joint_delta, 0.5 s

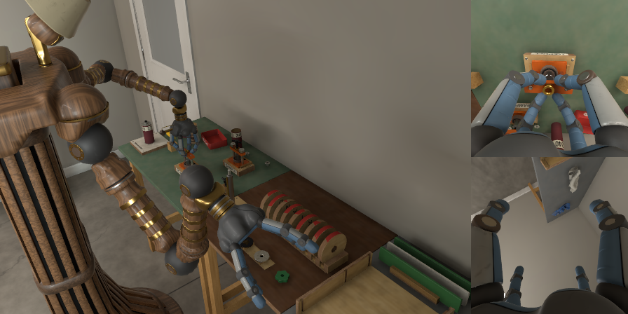R joints 51 31 15 132 -4 -107 -17, 369 -833 431, 37 -73 -57, 39 -44 81, 195, tips 0 -110 179, 109 0 179, 0 109 179, -109 0 179. L joints 68 83 -110 120 74 -76 19, 548 330 126, 1 -2 -100, -81 59 -1, 32, tips 0 27 178, 26 3 177, -3 -24 178, -25 -3 177. Torso joints 424. Base. Camera 14 -1404 1131, 36 78 -51, 89 -46 -7

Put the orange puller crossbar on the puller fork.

Ri500500500m500500500r500500500 L499492491495489504500485t498486493i484486491m515518490r517514490 B500500500
